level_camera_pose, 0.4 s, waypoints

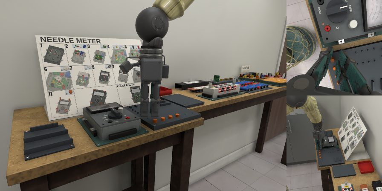R 21 176 506, 0 100 0, -5 0 100, 19. Camera 219, 0 26 97, 100 -2 0
R505544377500600500495500600019

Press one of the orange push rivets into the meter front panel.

R505547377500600500494500600019
